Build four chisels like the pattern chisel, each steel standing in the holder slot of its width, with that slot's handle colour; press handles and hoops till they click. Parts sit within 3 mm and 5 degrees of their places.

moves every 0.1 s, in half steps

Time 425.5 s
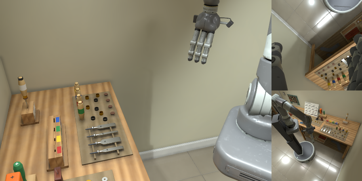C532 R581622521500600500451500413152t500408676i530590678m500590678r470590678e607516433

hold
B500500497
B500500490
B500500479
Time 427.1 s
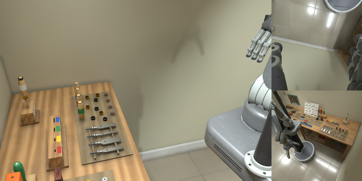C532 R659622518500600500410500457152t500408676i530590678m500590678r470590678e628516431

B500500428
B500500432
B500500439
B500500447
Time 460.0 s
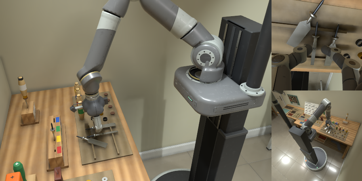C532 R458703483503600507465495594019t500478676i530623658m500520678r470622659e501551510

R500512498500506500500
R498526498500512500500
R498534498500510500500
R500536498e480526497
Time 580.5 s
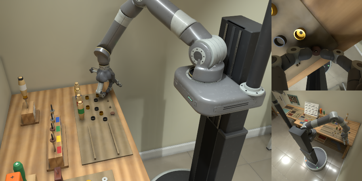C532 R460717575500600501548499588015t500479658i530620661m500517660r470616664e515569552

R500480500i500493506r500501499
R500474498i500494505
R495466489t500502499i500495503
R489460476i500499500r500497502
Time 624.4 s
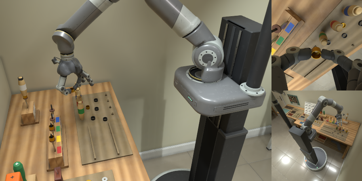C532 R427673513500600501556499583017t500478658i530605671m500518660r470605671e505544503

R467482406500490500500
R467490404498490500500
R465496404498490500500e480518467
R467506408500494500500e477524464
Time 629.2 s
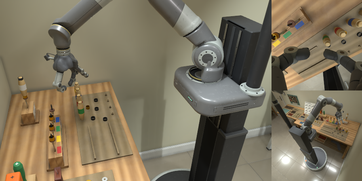C532 R424665512495600501535501594027t500474658i530624657m500524660r470623659e508541503

R540520590503476507500
R536534586503476507500e521498553
R533548579503474507500e512506556
R530564571505474507500e505516553
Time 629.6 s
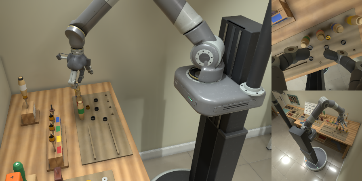C532 R432674530490599502516500599027t500474658i530624657m500524660r470623659e512540514

R526574560505474509500e497526550
R522584548503476508500e489534547
R517590537503478507500e483542546
R512594526503480507500
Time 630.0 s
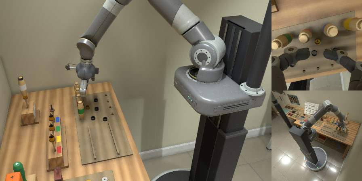C532 R436693540484599502497498600027t500474658i530624657m500524660r470623659e510548526

R506590515503482507500
R503572507
R500552500502498502500
R500526500
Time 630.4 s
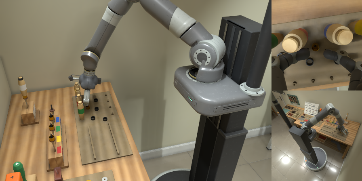C532 R436708542482598501491497600027t500474658i530624657m500524660r470623659e505558530

R502508500
R502500500500500500500
hold
hold
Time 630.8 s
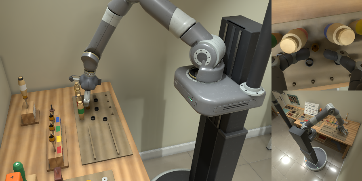C532 R436708542482598501491497600027t500474658i530624657m500524660r470623659e504559530

R502514500
R502526500
R502534498
R500534498
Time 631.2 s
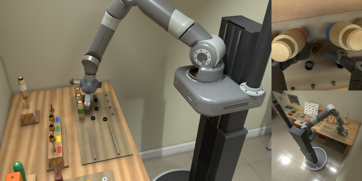C532 R437714542482598501491497600027t500474658i530624657m500524660r470623659e502562531

R500532498
R500524500
R500516500
R500508500
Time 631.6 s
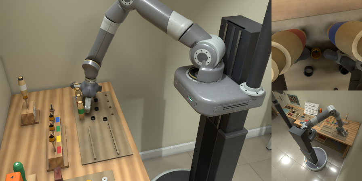C532 R437719542482598501491497600027t500474658i530624657m500524660r470623659e500566531

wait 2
R500500500
hold
Rt500504500m500495500r500502498
Rt500505500
Rm500495500
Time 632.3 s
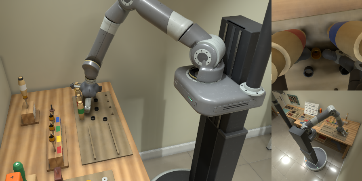C532 R437719542482598502491497600021t500476658i530624657m500521660r470622659e500566531

Rt500503500m500495500
Rt500498500m500499499
Rt500500499i500497503m500496498r500501499
Ri500493506r500497502
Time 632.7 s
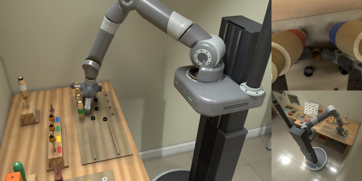C532 R437719542482598502491497600018t500477658i530624657m500519660r470622660e500566531

R500496500t500503499i500493506r500495504
R500488500i500492506m500497499r500495504
R500470498i500492506
R500450500i500492505m500496499r500499500
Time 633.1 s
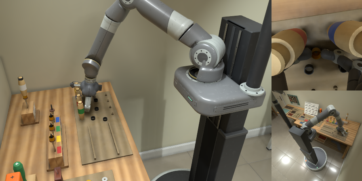C532 R437717542482598502491497600017t500478658i530616664m500518660r470614666e501564530

R500426502500502500500i500493504
R502408500500504500500i500495503
R499398496500508500500i500496502m500496498r500504497e544434486
R495396491498514500500
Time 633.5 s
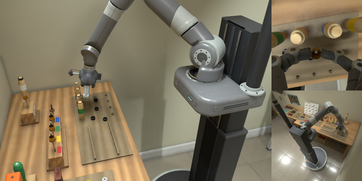C532 R437700542481598502493496600017t500478658i530607669m500518660r470609670e509551527

R490396486498516500500
R486398474498518498500
R479402465498518498500
R474406456498518500500
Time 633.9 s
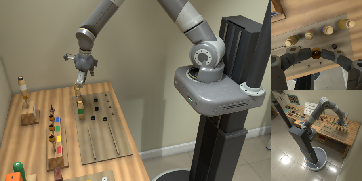C532 R434674536482598504508497600017t500478658i530605671m500518660r470610669e517538518

R471412451500520500500
R467416445500520498500
R463422436498518498500e506484456
R459432432498518500500e499490462
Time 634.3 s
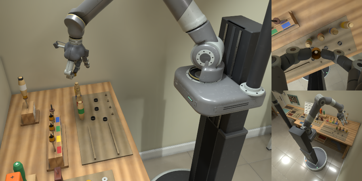C532 R427655524483598506523498597017t500478658i530605671m500518660r470610669e520532507

R454444427500520500500e490498458
R451458418500520500500
R450486412500518500500
R451516416500516500500
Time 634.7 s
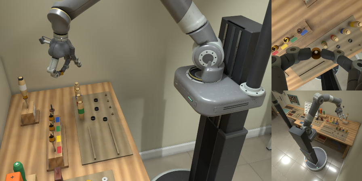C532 R417646507484598508537498593017t500478658i530605671m500518660r470610669e515533498

R457552431498516500500
R467578451500514500500
R478594467500510502500
R489594480500506502500
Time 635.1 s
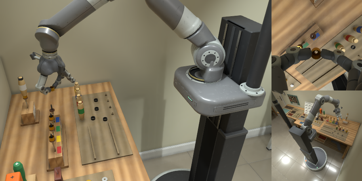C532 R409662494486598510547498588017t500478658i530605671m500518660r470610669e504543491

R497578492e469536502
R498558498
R500530502
R502508500
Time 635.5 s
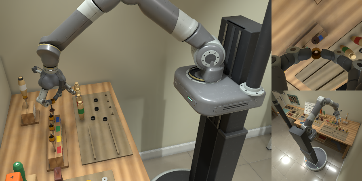C532 R408675493486598510548498588017t500478658i530605671m500518660r470610669e499550491

hold
hold
R487510508
R474518512
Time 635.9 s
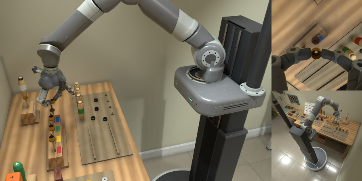C532 R407676494485598510548499588017t500478658i530605671m500518660r470610669e498551491

R479518509
R493512503
R502508500
R502512498
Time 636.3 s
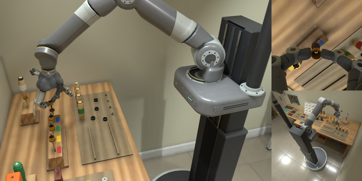C532 R405679495485598510548499588017t500478658i530605671m500518660r470610669e496554491

R498518498
R498522498
R498520498
R498518498
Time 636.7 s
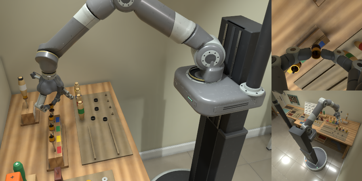C532 R404683494485598510548498588017t500478658i530605671m500518660r470610669e494556491

R499518496
R499514496
R498508498
R500504500
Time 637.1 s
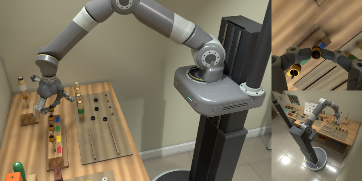C532 R404686494485598510548498588017t500478658i530605671m500518660r470610669e493558490

R500504500
hold
hold
Rm500497499r500503498
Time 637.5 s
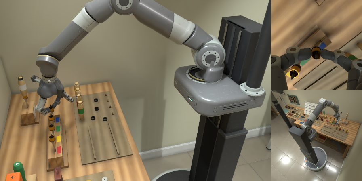C532 R404687494485598510548499588017t500478658i530605671m500518660r470610669e493558490

Rt500501500m500499500r500501499
Rt500499500m500501500r500501500
Rt500498500m500502500
Rt500496500m500503500r500499501
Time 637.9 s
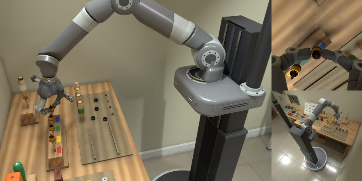C532 R404687494485598510548499588020t500476658i530605671m500520660r470611668e493558490

Rt500496500m500503500
Rt500498500
Rt500499500i500501499m500502500r500501499
Ri500510494m500502500r500508494
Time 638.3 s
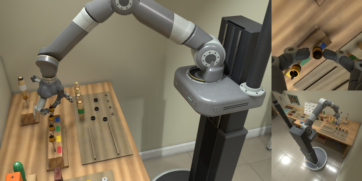C532 R404687494485598510548499588025t500474658i530606670m500523660r470610669e493558490

R500496500t500498500i500515491m500504500r500510492
R500480500t500497500i500514490m500504500r500510492
R504462503t500497500i500509493r500508493
R518448515498500498500i500504496r500506495
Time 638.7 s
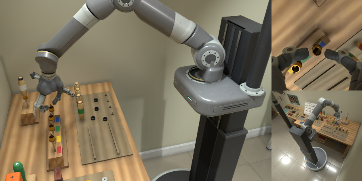C532 R405681494485598510548499588032t500471658i530620661m500527661r470622659e494556490

R536446529495500493500
R554466544493500489500i500505496
R567494554494500487500e525472548
R569516556492500489500i500504496
